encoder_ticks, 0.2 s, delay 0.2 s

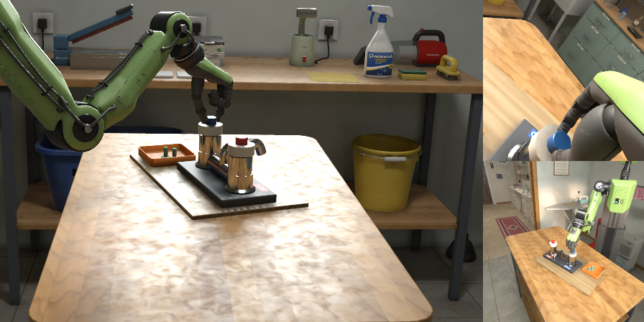R joints 30 7 102 -96 8, 599 -217 141, 0 -2 -100, 98 -18 0, 8, tips 11 30 124, 16 63 125, 7 44 70, -10 40 62. Torso joints 780. Base. Camera -504 -1512 547, 65 70 -28, 74 -67 4
2390,2131,3213,954,2142,8,11,30,124,16,63,125,7,44,70,-10,40,62,780,0,0,2048

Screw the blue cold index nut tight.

2351,2150,3254,976,2450,0,20,57,114,20,38,115,7,44,66,-10,40,59,780,0,0,2048
